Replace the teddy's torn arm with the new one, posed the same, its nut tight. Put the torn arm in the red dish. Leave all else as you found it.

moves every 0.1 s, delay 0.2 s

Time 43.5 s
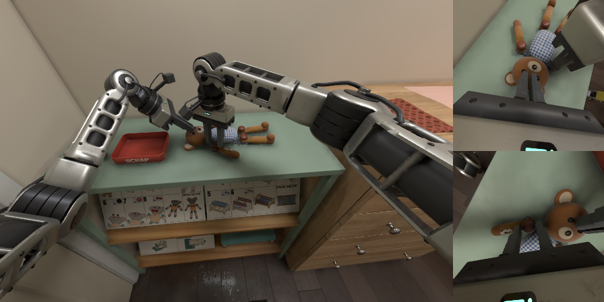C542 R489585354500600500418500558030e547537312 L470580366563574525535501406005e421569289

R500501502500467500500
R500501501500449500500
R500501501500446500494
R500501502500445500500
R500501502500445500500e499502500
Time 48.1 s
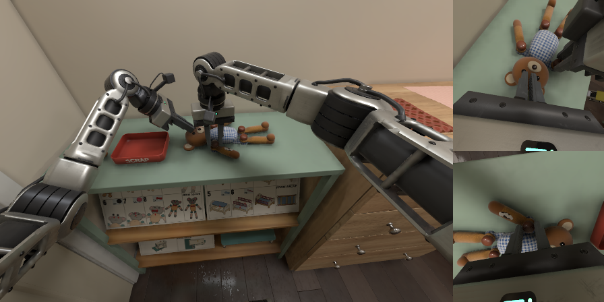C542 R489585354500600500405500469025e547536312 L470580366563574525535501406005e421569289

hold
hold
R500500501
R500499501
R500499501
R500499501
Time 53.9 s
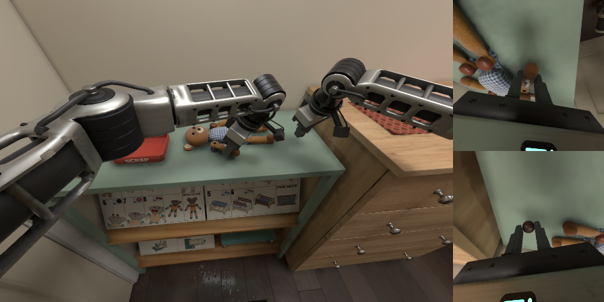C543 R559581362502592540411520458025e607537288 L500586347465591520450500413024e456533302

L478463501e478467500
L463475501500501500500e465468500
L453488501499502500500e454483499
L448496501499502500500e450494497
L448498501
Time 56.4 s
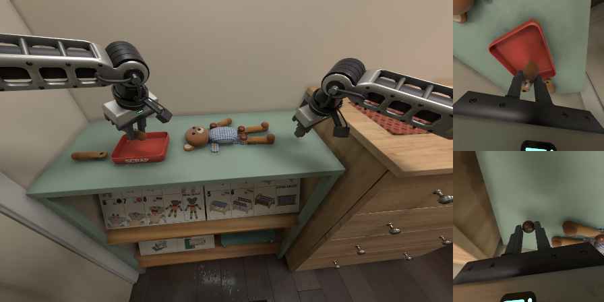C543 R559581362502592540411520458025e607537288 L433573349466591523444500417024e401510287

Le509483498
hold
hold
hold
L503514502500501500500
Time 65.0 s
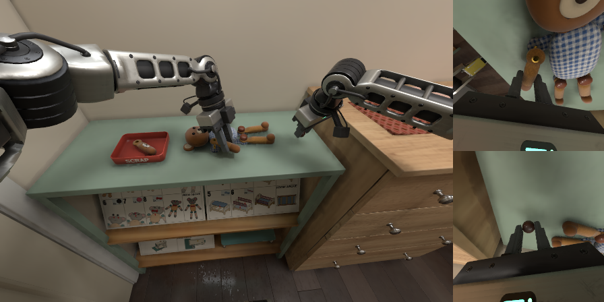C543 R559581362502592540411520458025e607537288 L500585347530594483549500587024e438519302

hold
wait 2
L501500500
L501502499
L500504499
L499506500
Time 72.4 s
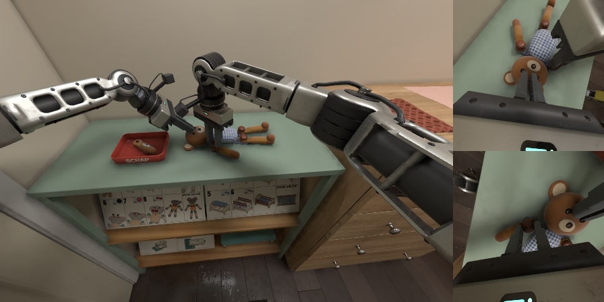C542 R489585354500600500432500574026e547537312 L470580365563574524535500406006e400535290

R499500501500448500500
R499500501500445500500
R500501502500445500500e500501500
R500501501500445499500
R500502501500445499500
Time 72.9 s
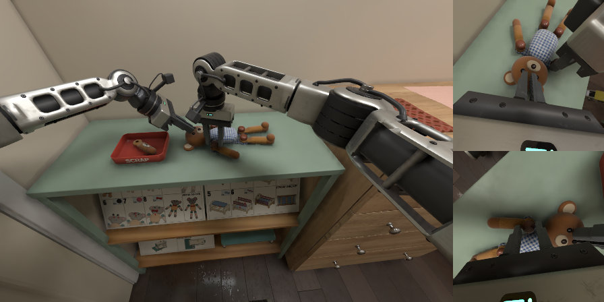C542 R489585354500600501401500513030e547536312 L470580365563574524535500406006e400535290

R500501501499453500490
R500501502499492500500
R500501502500533500500
R500501502500551500500
R500501502500555500494
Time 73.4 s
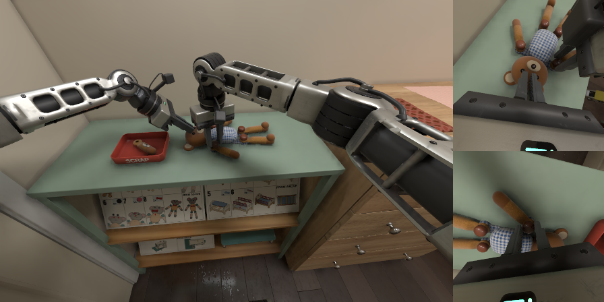C542 R489585354500600500409500459025e547536312 L470580365563574524535500406006e400535290

R500501502500556500500
R500501502500555500500
R500501502500555500500
R500501502500547500510e499506499
R501501501500508500505
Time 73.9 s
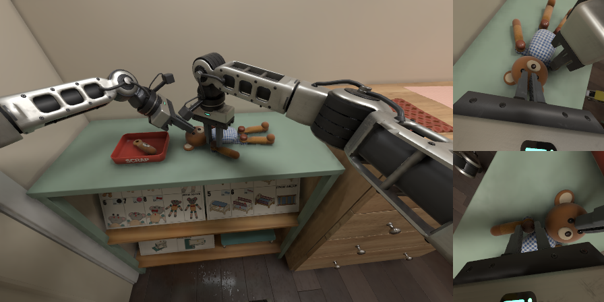C542 R489585354500600500418500557025e547537312 L470580365563574524535500406006e400535290

R500501501500467500500
R500501501500449500500
R500501501500446500500
R500501501500445500500
R499501501500445500500
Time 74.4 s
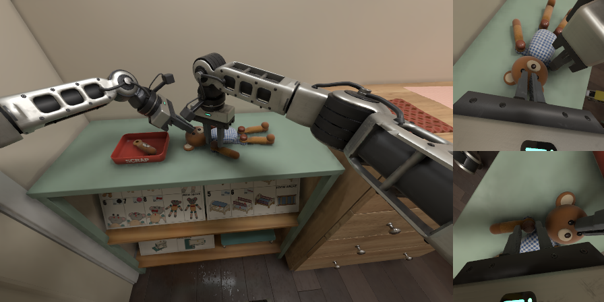C542 R489585354500600501406500534030e547538312 L470580365563574524535500406006e400535290

R500501502500445499500
R500501502500453499490
R500501501499491500500
R500502501499533500500
R500502501500552500500
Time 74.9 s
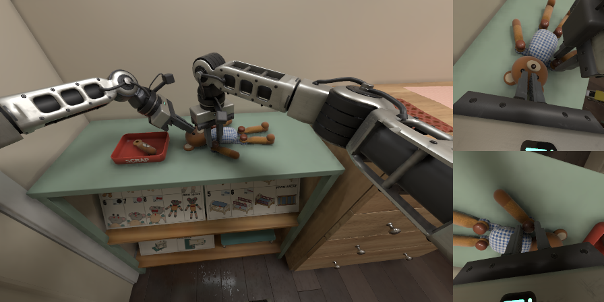C542 R489585354500600501415500448025e547536312 L470580365563574524535500406006e400535290

R500502501500555500494
R500501501500555500500e500505499
R500501501500554500500
R500501501500554501500
R500501501500547501510
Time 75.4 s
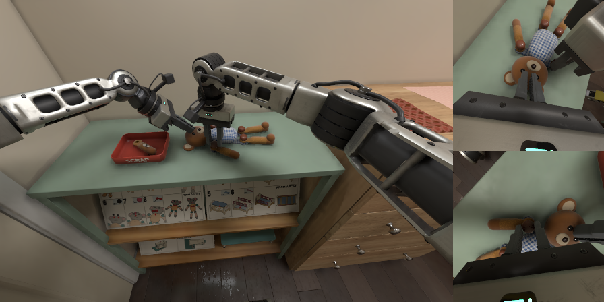C542 R489585354500600501408500539025e547537312 L470580365563574524535500406006e400535290

R500501501499509500505
R500501501499468500500
R500501501500449500500
R500501501500445500500
R500501502500445500500
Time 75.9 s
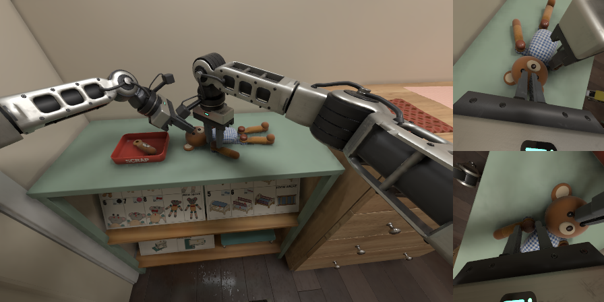C542 R489585354500600500421500561030e547537312 L470580365563574524535500406006e400535290

R500502502500445500500
R500501501500445500500
R500501501500452500490
R500501502500489500500
R500501501499528500500
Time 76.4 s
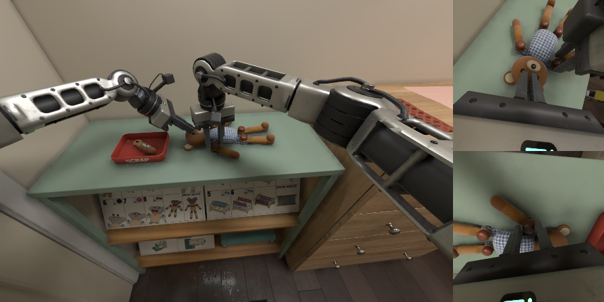C542 R489585354500600501411500454029e548536312 L470580365563574524535500406006e400535290

R500501502499546500500e499504499
R500501502500549500494
R500501502500548500500
R500501502500548500500
R500501502500549500500
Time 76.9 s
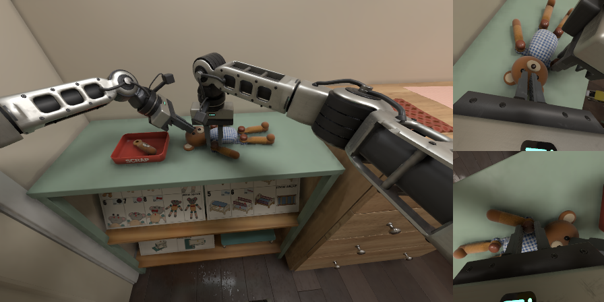C542 R489585354500600500400500510024e547536312 L470580365563574524535500406006e400535290

R500501502500546500500
R500501501500528500500
hold
R500501501500501500500
hold
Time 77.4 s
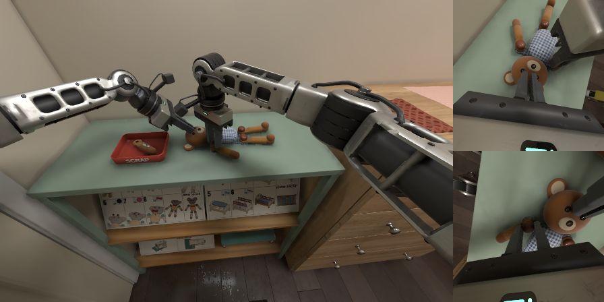C542 R489585354500600500431500572024e547537312 L470580365563574524535500406006e400535290

R500501501500497500510
R500501501500480500506
R500501502500461500500
R500502502500453500500
R501502501499452500500e500502500
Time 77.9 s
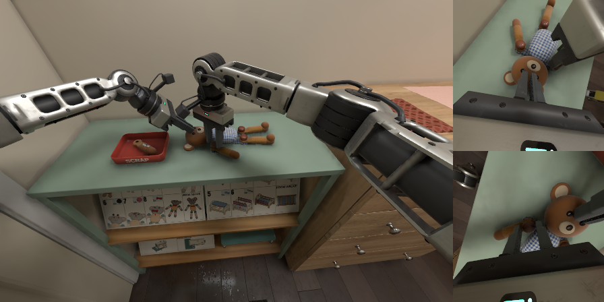C542 R489585354500600501417499556030e547537312 L470580365563574524535500406006e400535290

R500501501499451499500
R500501501500451499500
R499501501500451500500
R500501501500459500490
R500501501500495500500
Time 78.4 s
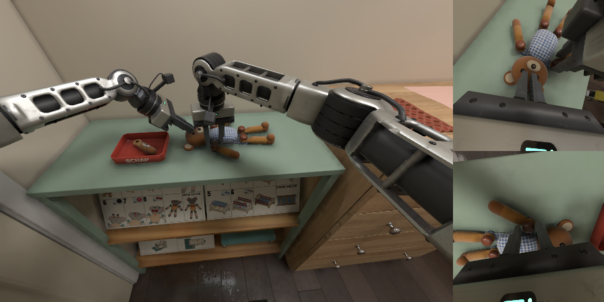C542 R489585354500600501405500468030e547536312 L470580365563574524535500406006e400535290

R500501501500534500500
R500501501499552500500
R500501501499555500494
R500501501500555500500
R500501501500555500500
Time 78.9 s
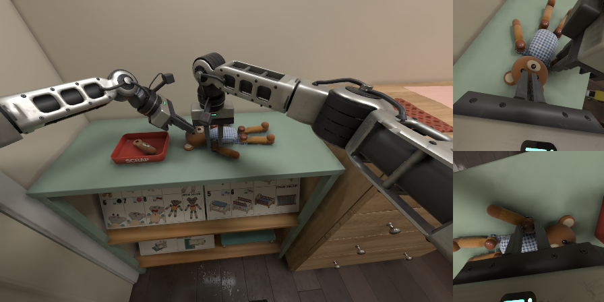C542 R489585354500600500400500499025e547536312 L470580365563574524535500406006e400535290

R500501501500555501500e500506500
R500501501500547501510
R500501501500508500505
R500501501500467500500
R500501502500449500500
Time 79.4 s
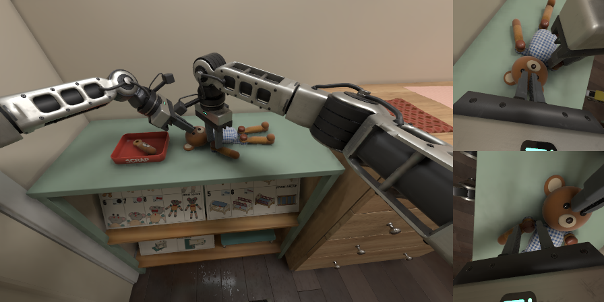C542 R489585354500600500436500577033e547538312 L470580365563574524535500406006e400535290

R500501502500445500500
R500501501500445500500
R500501501500445499500
R500501501500445499500
R500501501499453500490
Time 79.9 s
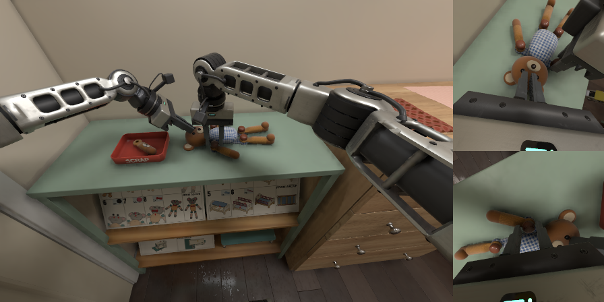C542 R489585354500600501400500493030e548536312 L470580365563574524535500406006e400535290

R500502502499492500500
R500501502500533500500
R500501502500551500500
R500501502500555500494e500505499
R500501502500555500500
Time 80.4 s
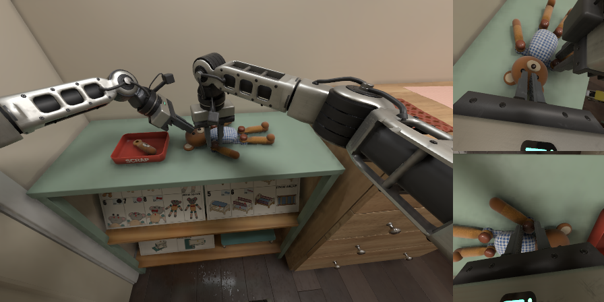C542 R489585354500600500403500477025e547536312 L470580365563574524535500406006e400535290

R500501502500555500500
R500501502500555500500
R500501502500548500510
R501501502500509500505
R500501501500467500500
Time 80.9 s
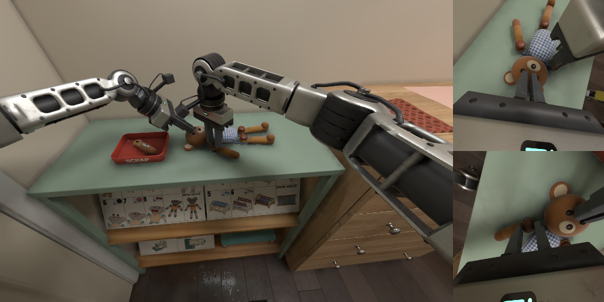C542 R489585354500600500430500572026e547537312 L470580365563574524535500406006e400535290

R500501501500448500500
R499501501500445500500
R500502501500445500500
R500502501500445500500
R500501501500445499500
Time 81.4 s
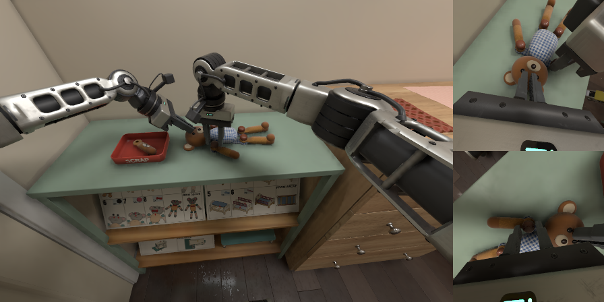C542 R489585354500600501401500513030e547536312 L470580365563574524535500406006e400535290

R500501501500453499490
R500501501499492500500
R500501501499533501500e499506500
R500501501500551500500
R500501502500555500494
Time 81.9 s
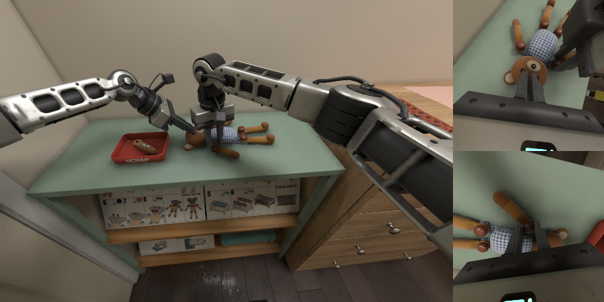C542 R489585354500600501413500451024e547535312 L470580365563574524535500406006e400535290

R500501502500555500500
R500501502500555500500
R500501501500555500500
R500501501500548500510
R500501501500511500506
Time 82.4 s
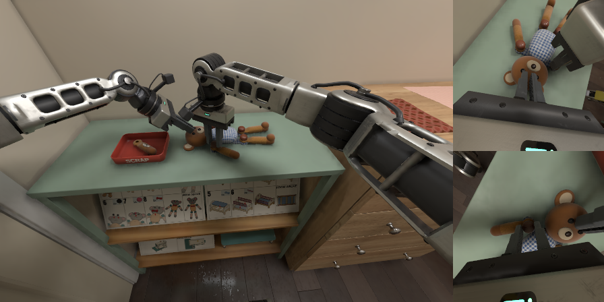C542 R489585354500600500418500557024e547537312 L470580365563574524535500406006e400535290

R500501501500472500500
R500501502500454500500
R500501502500451500500
R500501501500452500500
R500502501499452500500
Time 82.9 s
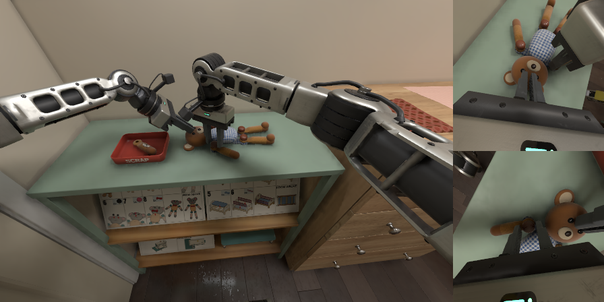C542 R489585354500600501408500540030e547537312 L470580365563574524535500406006e400535290

R500502501499451500500
R500501501500454500500
R500501501500472500500
hold
R500501501500499500500
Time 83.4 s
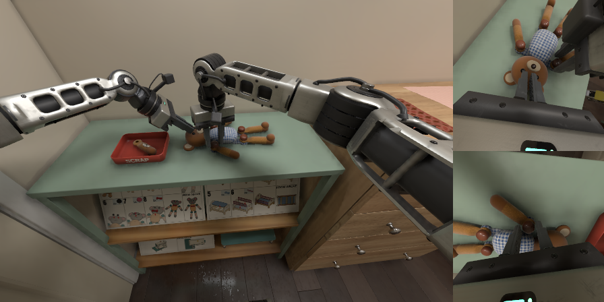C542 R489585354500600501410500456030e548536312 L470580365563574524535500406006e400535290

hold
R500501502
hold
R500501501500503500490
R500501501500520500500
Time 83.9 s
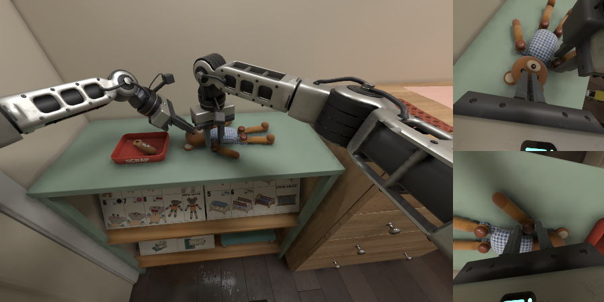C542 R489586354500600501411500454030e548536312 L470580365563574524535500406006e400535290

R500501502499539500500
R500501502499548500500e496505500
R500501502500549500500
R500501501500548500494
R500501501500548500500
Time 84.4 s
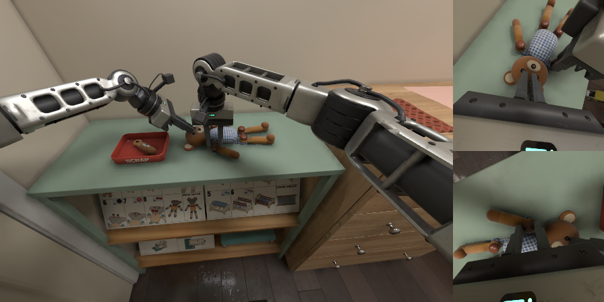C542 R489585354500600500401500510025e547537312 L470580365563574524535500406006e400535290

R500501501500549500500
R500501501500542500510
R500501501500505500505
R500501501500466500500
R500501502500448500500
